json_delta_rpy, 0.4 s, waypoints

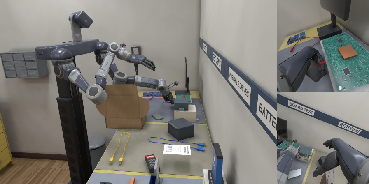R 505 34 372, 25 38 -89, 94 13 31, 96, tips 15 -12 123, 21 106 124, 4 106 125, -13 107 122, -28 104 102. L 583 365 37, 34 12 -93, 34 -94 0, 1, tips 16 -34 106, 19 -56 108, 6 -45 63, -10 -43 56, -22 -42 51. Base. Camera 1058 -1208 656, -42 86 -30, 90 42 -6

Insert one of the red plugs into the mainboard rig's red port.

{"right": {"position": {"x": 1.0, "y": 0.2, "z": -0.4}, "rotation": {"roll": -0.1, "pitch": 0.0, "yaw": 0.0}}, "left": {"position": {"x": 7.2, "y": -0.7, "z": 1.2}, "rotation": {"roll": -0.1, "pitch": -0.4, "yaw": 0.3}, "grip": 0.00, "thumb": {"thumb_x": 3.4, "thumb_y": -17.1, "thumb_z": -10.9}, "index": {"index_x": 5.0, "index_y": 21.2, "index_z": -15.9}, "middle": {"middle_x": 0.0, "middle_y": 0.2, "middle_z": 0.1}, "ring": {"ring_x": -0.2, "ring_y": -0.3, "ring_z": -0.1}, "little": {"little_x": 0.4, "little_y": 0.0, "little_z": -0.1}}, "base": {"forward": 0.1, "left": 0.1, "turn_left": 0.0}}
